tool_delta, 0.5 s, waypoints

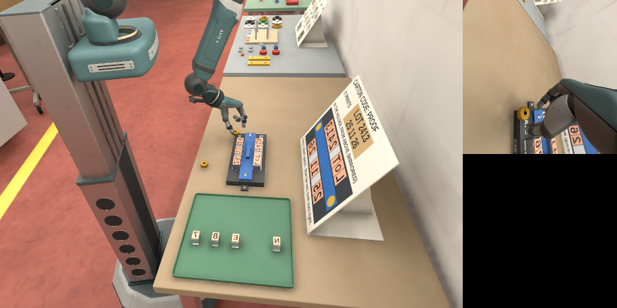R -6 613 904, 23 94 -24, 79 -4 62, 24, tips 15 20 125, 15 74 125, 7 44 74. Base. Camera 671, -3 63 77, 100 5 0

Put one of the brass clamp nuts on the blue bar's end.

R511496497496488481500t500500500i500500500m500500499 B500500500
